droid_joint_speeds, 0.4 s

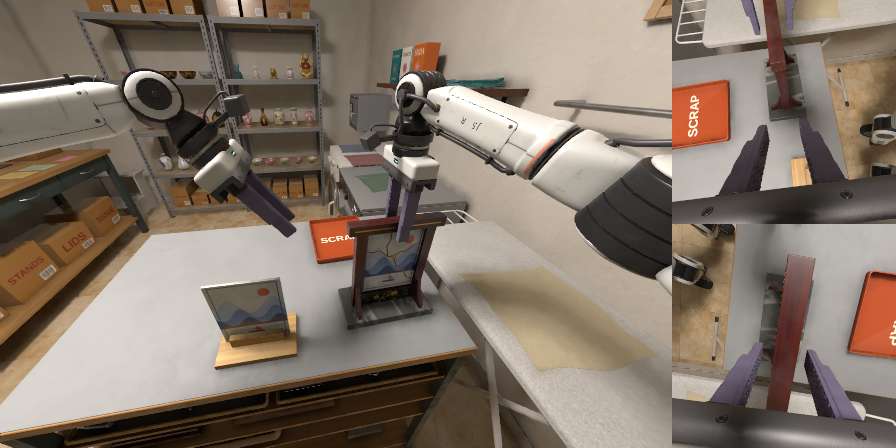R joints 102 3 -82 43 -88 104 -69, 587 -64 264, 1 0 -100, 94 34 0, 55. L joints 120 53 -106 96 126 -66 148, 512 158 307, 19 -54 -82, -94 -33 0, 40. Torso joints 396. Base. Head 8 33. Camera 158 12 545, 83 11 -55, 14 -99 0

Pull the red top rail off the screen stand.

[-0.02, 0.00, -0.01, 0.01, 0.00, -0.01, 0.01, 0.57, 0.00, 0.00, 0.00, 0.00, 0.00, 0.00, 0.00, 0.69, 0.000, 0.000, 0.000, 0.000, 0.00, 0.00]
